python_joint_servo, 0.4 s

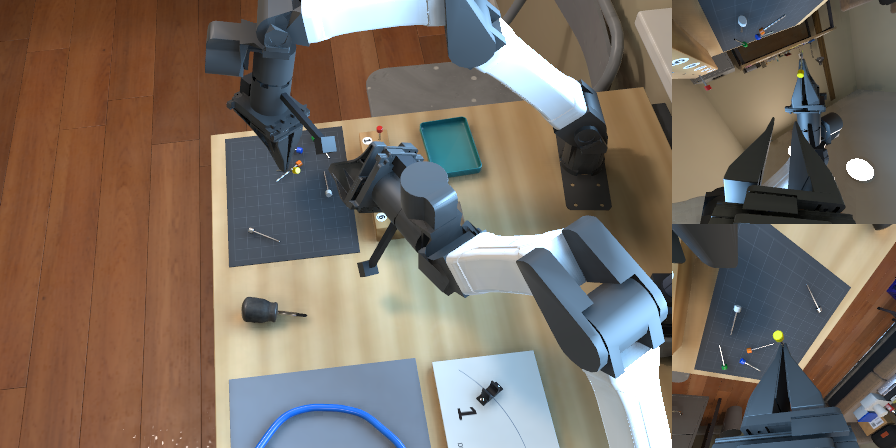R joints 4 45 51 73 84 46, 529 -220 87, 19 11 -97, 65 73 21, 2. L joints 52 31 109 -48 86 -33, 437 -170 133, 55 -83 -5, 71 44 55, 25. Camera 364 576 1045, 7 -58 -81, -100 -4 -5
right.servo_j([0.065, 0.777, 0.893, 1.271, 1.469, 0.810])
right.gripper.move(0.002)
left.servo_j([0.914, 0.541, 1.909, -0.832, 1.496, -0.581])
left.gripper.move(0.025)

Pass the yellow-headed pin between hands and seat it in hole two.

right.servo_j([-0.003, 0.727, 0.950, 1.343, 1.233, 0.719])
right.gripper.move(0.000)
left.servo_j([0.902, 0.577, 1.872, -0.830, 1.485, -0.581])
